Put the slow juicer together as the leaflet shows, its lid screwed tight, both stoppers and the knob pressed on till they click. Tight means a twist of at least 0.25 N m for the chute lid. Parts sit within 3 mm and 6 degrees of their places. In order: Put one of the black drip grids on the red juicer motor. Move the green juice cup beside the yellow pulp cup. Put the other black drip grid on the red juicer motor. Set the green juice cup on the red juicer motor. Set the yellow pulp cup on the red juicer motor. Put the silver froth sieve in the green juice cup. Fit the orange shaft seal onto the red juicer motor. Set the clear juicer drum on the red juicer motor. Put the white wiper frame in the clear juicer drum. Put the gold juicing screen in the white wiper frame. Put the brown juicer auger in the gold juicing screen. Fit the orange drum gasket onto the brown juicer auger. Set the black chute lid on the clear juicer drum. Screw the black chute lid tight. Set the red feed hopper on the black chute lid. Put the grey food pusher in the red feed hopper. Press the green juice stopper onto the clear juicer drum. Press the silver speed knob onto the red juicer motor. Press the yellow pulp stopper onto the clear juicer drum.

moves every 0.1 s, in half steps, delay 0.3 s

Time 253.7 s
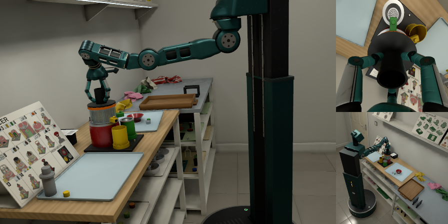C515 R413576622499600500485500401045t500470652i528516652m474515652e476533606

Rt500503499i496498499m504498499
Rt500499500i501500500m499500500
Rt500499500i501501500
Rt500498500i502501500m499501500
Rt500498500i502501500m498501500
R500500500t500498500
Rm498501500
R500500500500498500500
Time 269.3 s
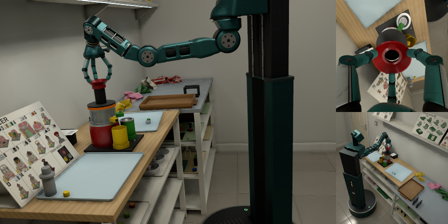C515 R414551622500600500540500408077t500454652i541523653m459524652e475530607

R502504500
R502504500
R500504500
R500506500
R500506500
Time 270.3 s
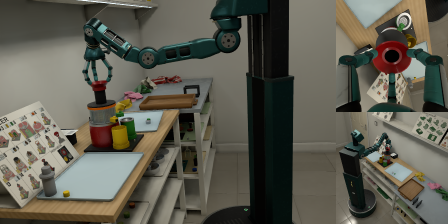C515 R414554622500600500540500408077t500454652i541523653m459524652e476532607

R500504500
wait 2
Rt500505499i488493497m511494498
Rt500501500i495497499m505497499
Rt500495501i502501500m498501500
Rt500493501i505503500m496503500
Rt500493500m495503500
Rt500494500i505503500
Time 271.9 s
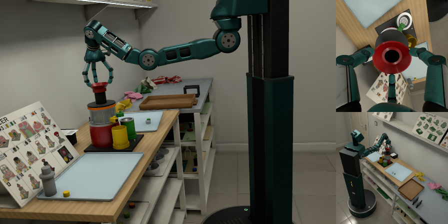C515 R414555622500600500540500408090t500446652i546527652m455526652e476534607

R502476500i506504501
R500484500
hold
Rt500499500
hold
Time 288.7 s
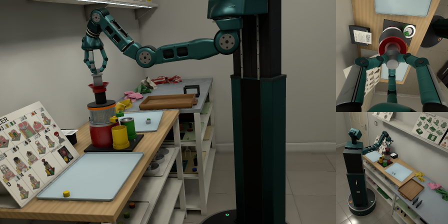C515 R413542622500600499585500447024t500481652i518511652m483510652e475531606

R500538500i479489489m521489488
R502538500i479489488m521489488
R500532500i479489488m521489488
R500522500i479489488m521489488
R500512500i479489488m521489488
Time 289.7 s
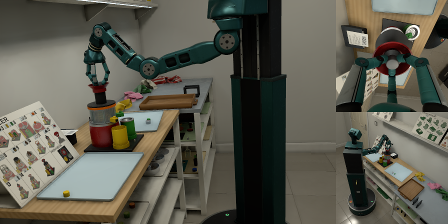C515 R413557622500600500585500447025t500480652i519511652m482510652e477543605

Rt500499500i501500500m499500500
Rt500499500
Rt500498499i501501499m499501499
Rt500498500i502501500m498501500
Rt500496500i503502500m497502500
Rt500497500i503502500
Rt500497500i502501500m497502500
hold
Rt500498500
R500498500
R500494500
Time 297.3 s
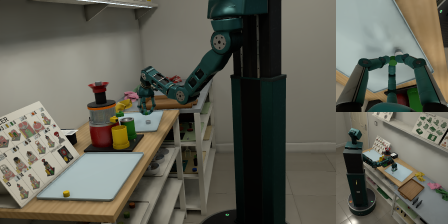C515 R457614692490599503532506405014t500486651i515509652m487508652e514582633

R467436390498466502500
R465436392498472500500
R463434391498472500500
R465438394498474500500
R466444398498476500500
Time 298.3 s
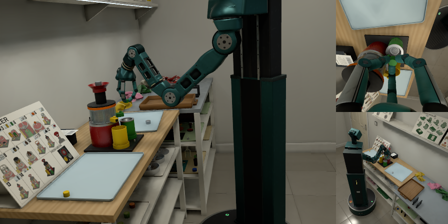C515 R440582636489599496577506436014t500486651i515509652m487508652e499578614

R481538490m528486480
R489530494m528486480
R496514499m528486480
Rm528486480
Rm528486480
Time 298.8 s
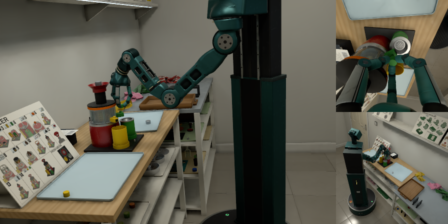C515 R434588631489599495579505438014t500486651i515509652m487508652e498579610

Rm528486480
Rm528486480
R498504498t500520489m528486481
R496506497m528486481
R496508497m528486481
R496506499m528486481
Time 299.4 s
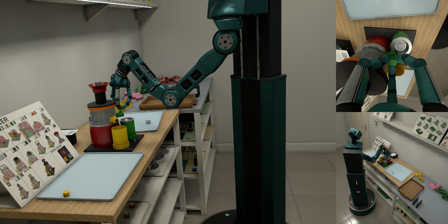C515 R434589631489599495579506438014t500486651i515509652m487508652e498580610

R498504500m528486480
R500504500m528486481
R500506500m528486481
R500506500m528486481
R500504500m528486481
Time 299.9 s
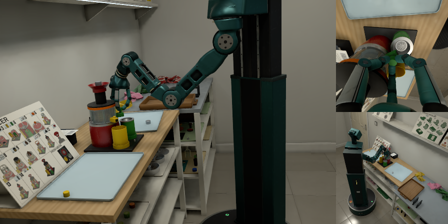C515 R433590631489599495579506438014t500486651i515509652m487508652e499580609

R500504500m528486481
R500506500m528487481
R500506500m528487481
R500504500m528487481
R500504500i471484479m528487481
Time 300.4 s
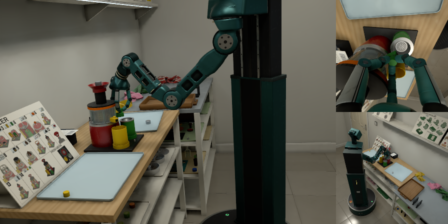C515 R433592631489599495579506438014t500486651i515509652m487508652e499581609

R500506500i471484479m528487481
Ri471484479m528487481
Rm529487480
Rm529487480
Ri472484480m529487481
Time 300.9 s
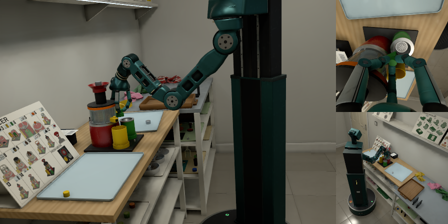C515 R433593631489599495579506438014t500486651i514508652m487508652e500581609

R500504500m529487481
Rt500511495i484491492m515493492
Rt500499500i499500500m501500500
Ri501500500m499500500
R500504500500500500500t500499500i501501500m499501500
Rt500499499i501501499m499501499
Rt500498499i502501499m498501499
Rt500496500i503502500m497501500
Rt500497500m498501500
Rt500497501i501501501m498501501
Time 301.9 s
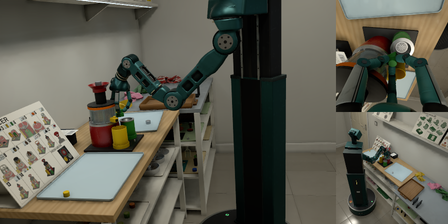C515 R433593631489599495579506438020t500483652i517510652m484509652e500582609

hold
R500490500
R502474500t500499500
R508462503t500499500
R517458507m499500500
R523460508
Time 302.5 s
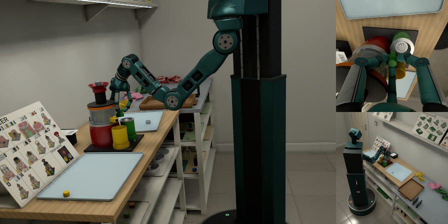C515 R433593631489599495579506438027t500479652i519511652m482511653e500581609

R521468508
R515480507
hold
hold
R500500500
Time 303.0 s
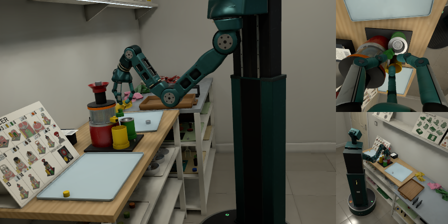C515 R437582632488599495578506438028t500478652i519511652m481511653e497578611

hold
R504504509500502500500t500494500i505503500m495503500
R511514527500504500500t500492500i506504500m494504499
R519528550500508498500m494503500
R526540570500512498500
R531550585502516498500
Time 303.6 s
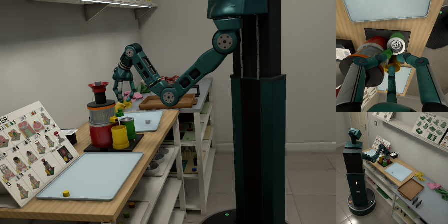C515 R438582633489599495578506438030t500477652i520511652m480511653e497578612

R535558594503518496500
R537562596501518494500
R537560598501518494500
R537562598503520492500
R537562596504524491500
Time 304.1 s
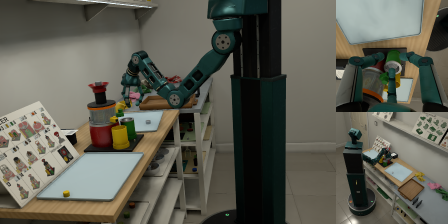C515 R446593653491600497570505429042t500470652i525515652m475515653e506583620

R534560590503524492500
R529556583503520494500
R524550568501516496500
R516540546502510498500
R508526524502506500500
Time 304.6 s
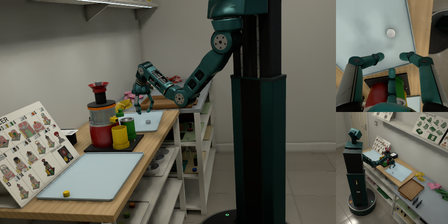C515 R456610679498600499555501417042t500470652i525515652m475515653e513584628

R502510509
hold
hold
R499510496
R499524494502500498500
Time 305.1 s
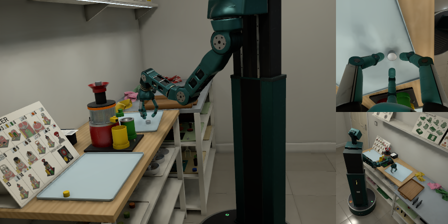C515 R460620690500600500547500412042t500470652i525515652m475515653e515583632

R499530496
R498530498
R500524500
R500518500
R502510500
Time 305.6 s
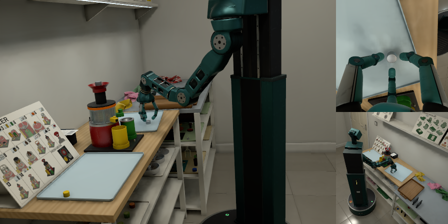C515 R460624689500600501547500412042t500470652i525515652m475515653e515584631

hold
hold
hold
Rt500502500i498499500m503498500
Rt500504500i496498500m505497500
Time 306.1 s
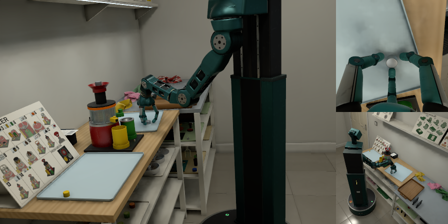C515 R460628690500600501547501412042t500470652i525515652m475515653e516585630

hold
Rt500504500i496498500m505497500
Rt500504500i496498500m505497500
Rt500504500i496498500m505497500
Rt500504501i496498500m505497500
Rt500504501i496497500m505497500
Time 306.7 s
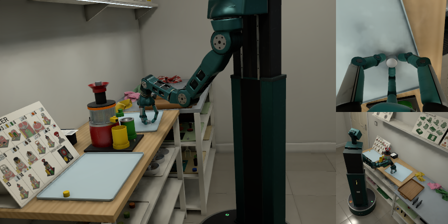C515 R460628690500600501547501412032t500475652i521512652m480511653e516585630

Rt500501500i499500500m502499499
Rt500509495i489493494m512493493
Rt500517490i478487486m523487485
R500500500t500523487i471483480m529483479
R500494500i473484481m528484480
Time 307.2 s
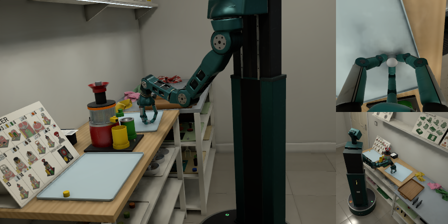C515 R460628690500600501547501412025t500478653i518511653m484509653e516585630

R500480500t500518491i476486485m523487485
R502464498500504500500
R516458493500518500500
R531458485500532500500
R549462475498546500500t500520490i475485484m524486484
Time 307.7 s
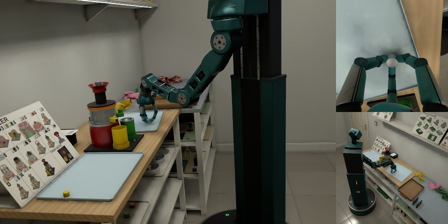C515 R460625690500600501547501412021t500480651i517510652m486508652e516585631

R565468465498558500500t500522488i473484481m527485481
R581482456498564500500i473484481
R593498446498566498500i473484481
R596514445498562498500
R589522449498556498500
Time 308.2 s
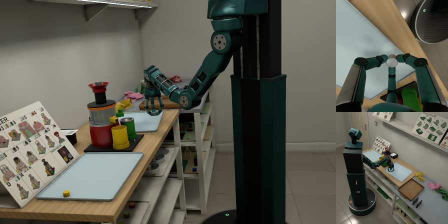C515 R472615683499600501509501400021t500480651i517510652m486508652e518588628

R568520462498542498500
R546516474498530498500
R523510488498516498500
hold
R500500500
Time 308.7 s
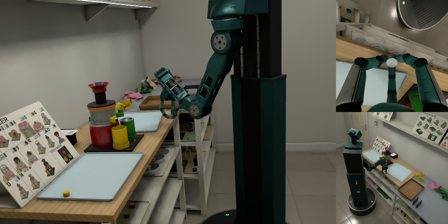C515 R494618671499600501461500408021t500480651i517510652m486508652e528597618

hold
hold
R500492500e500492500
R500478500e500480500
R500464500e500466500
R500454500e498458500
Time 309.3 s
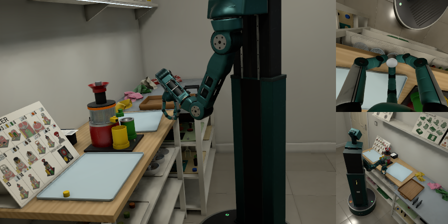C515 R496619670500600500457500410021t500480651i517510652m486508652e530598617

R500448500e498456502
R500454498e498458502
R500460498i473483482m526485482e500460500
R500460500i473483482e500460500
R500458500i473483482e500460500
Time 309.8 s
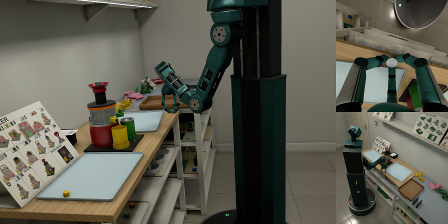C515 R496609670500600500457500410021t500480651i517510652m486508652e529589618

R502462500i473483482e502462498
R502462500t500519490i476484484m524487484e502460498
R500460500t500515493i481487488m519490489e500458498
R500462500i481487488e502458498
R500470500i481487488e505462495
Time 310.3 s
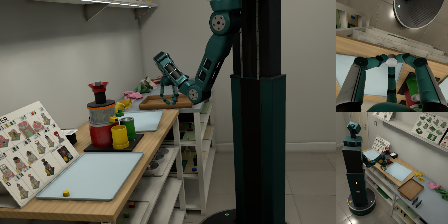C515 R496598670500600500457500410021t500480651i517510652m486508652e529578618

R500484500i481487488e505478497
Ri481487489
Ri481487489
Ri481487488
Ri481487488
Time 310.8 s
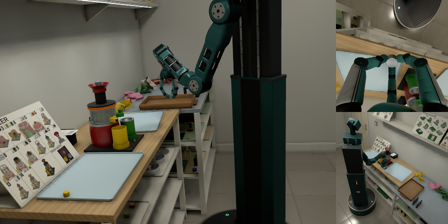C515 R496589670500600500457500410021t500480652i517510652m486508652e530568617

Ri481487488
Ri481487488 B505500506
Ri481486488 B517500520
R497500495i481486488 B531501539
Ri481486488 B543502557
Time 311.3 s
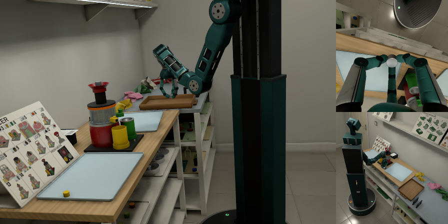C515 R496589670500600500457500410021t500480652i517510652m486508652e530568617

Ri481486488 B551503566
R495500493i481486488 B556504570
Ri481486488 B555504568
Ri481486488 B549504561
Ri481486488 B539503548
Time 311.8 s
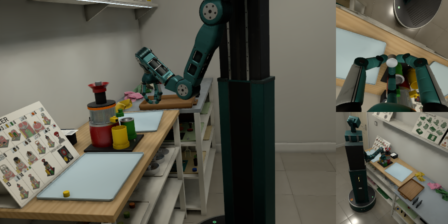C515 R471590641500600500473500404021t500480652i517510652m486508652e515568599

Ri481486488 B526502532
Ri481486488 B512501513
R504498509i481486488
Ri481486488m518490489
Ri481486488
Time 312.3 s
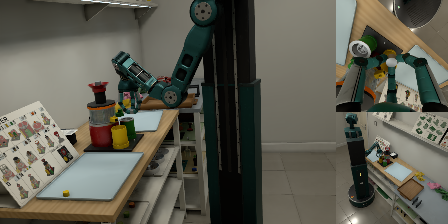C515 R450590606500600501491501400021t500480652i517510652m486508652e501568571

Ri481486488
Ri481486488
Ri481486488
Ri481486488
Ri481485488
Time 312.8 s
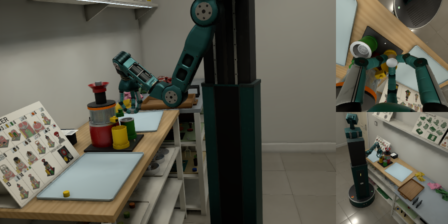C515 R451589608500600500490500400021t500480652i517510652m486508652e500568570

Ri481485488
R500502498500502500500i481485488 B500500500
R506516503500510502500i481485488
R513536508499522504500i481485488
R521564516499536506500t501516493i481485488
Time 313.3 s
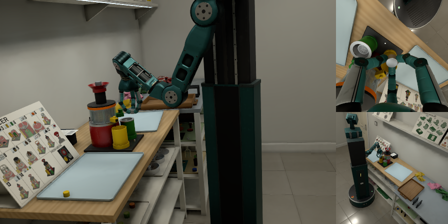C515 R451589608500600500490500400021t500480652i517510652m486508652e500568570

R529586520499548508500t501516493i481485488
R529586518498554512500t501517492i480484487m520489489
R526574513499552516500t501519490i477483484m522488486
R521560510501544514500t501521489i475482482m525486484
R511550506501534508500t501521489i476482482m524487484
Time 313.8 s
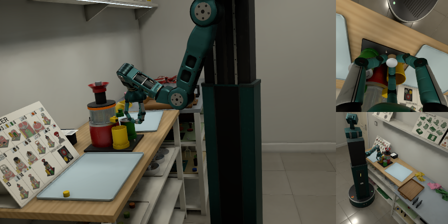C515 R456605611495600500460498408021t500480652i517510652m486508652e507571569

R489532506500518500500t501518491i478483485m521488487
R468514508498506489500t501515493i482485488m518490490
R451506509497500483500t501516492i482485488
R447508511497500481500t501517492i480484487m519489489
R460512507499500486500t501517492i480484487m520489488
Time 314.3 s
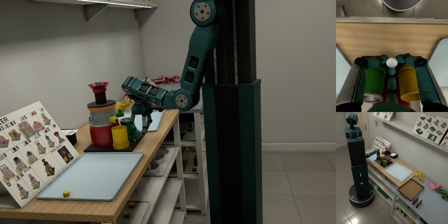C515 R457618613488599502435494425021t500480652i517510652m486508652e511572569

R479516504498500491500t501519490i478483484m522488486
R492514501t501518491i479483485m521488487
Rt501516492i482485488m518490489
Rt501516492i482485488
Ri482485488
